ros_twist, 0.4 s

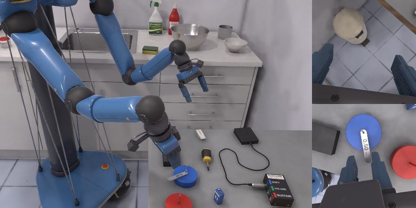R 735 -216 953, 20 30 -93, 87 -49 2, 26. L 612 226 946, 52 1 -85, -34 -92 -22, 94. Camera 1013 -788 1545, -44 73 -52, 84 54 4

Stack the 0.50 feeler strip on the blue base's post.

right_twist: {linear: {x: -0.118, y: -0.005, z: 0.075}, angular: {x: -0.22, y: -0.30, z: -0.07}}
right_gripper: {position: 0.066}
left_twist: {linear: {x: 0.000, y: 0.000, z: 0.000}, angular: {x: 0.00, y: 0.00, z: 0.00}}
left_gripper: {position: 0.094}
